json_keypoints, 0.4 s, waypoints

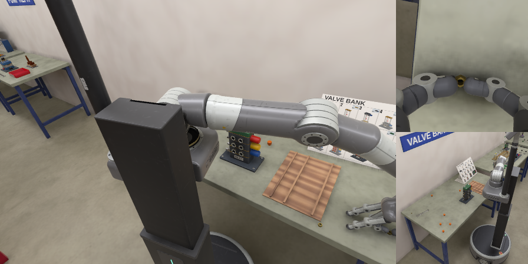R 208 -698 -1, 0 0 -100, 2 100 0, 7, tips 0 -18 157, 30 122 159, 0 12 159, -30 122 159. Base. Camera -457 -360 860, 71 40 -59, 41 -90 -12
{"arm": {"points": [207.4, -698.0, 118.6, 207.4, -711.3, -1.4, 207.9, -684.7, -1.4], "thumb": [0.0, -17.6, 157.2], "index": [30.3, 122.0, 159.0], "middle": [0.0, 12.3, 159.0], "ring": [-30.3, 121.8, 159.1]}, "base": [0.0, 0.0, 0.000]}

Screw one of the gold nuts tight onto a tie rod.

{"arm": {"points": [207.4, -698.0, 120.1, 207.4, -707.8, 0.1, 207.8, -687.8, 0.1], "thumb": [0.0, -15.5, 156.3], "index": [30.3, 110.0, 168.3], "middle": [0.0, 8.7, 157.0], "ring": [-30.3, 110.5, 166.9]}}
